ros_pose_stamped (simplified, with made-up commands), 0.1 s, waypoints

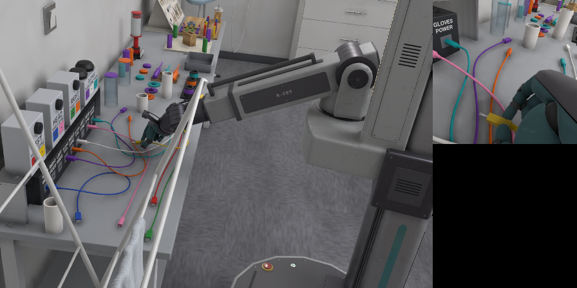R 675 36 23, 46 18 -87, 38 -93 1, 0, tips 18 36 104, 19 56 104, 7 32 70, -8 28 64, -17 31 56. Base. Camera 61 1417 874, 22 -85 -48, -95 -30 10
pose: {position: {x: 0.6754, y: 0.0355, z: 0.0234}, orientation: {x: -0.949, y: -0.187, z: -0.250, w: 0.046}}
gripper: {position: 0.0000}
thumb: {thumb_x: 0.0181, thumb_y: 0.0362, thumb_z: 0.1045}
index: {index_x: 0.0192, index_y: 0.0565, index_z: 0.1040}
middle: {middle_x: 0.0070, middle_y: 0.0324, middle_z: 0.0703}
ring: {ring_x: -0.0079, ring_y: 0.0285, ring_z: 0.0643}
little: {little_x: -0.0168, little_y: 0.0313, little_z: 0.0559}
base: {forward: 0.0000, left: 0.0000, turn_left: 0.000}

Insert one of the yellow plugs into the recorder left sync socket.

pose: {position: {x: 0.6760, y: 0.0353, z: 0.0486}, orientation: {x: -0.949, y: -0.187, z: -0.250, w: 0.046}}
gripper: {position: 0.0003}
thumb: {thumb_x: 0.0186, thumb_y: 0.0432, thumb_z: 0.0994}
index: {index_x: 0.0213, index_y: 0.0469, index_z: 0.0976}
middle: {middle_x: 0.0069, middle_y: 0.0323, middle_z: 0.0701}
ring: {ring_x: -0.0080, ring_y: 0.0285, ring_z: 0.0640}
little: {little_x: -0.0163, little_y: 0.0314, little_z: 0.0565}
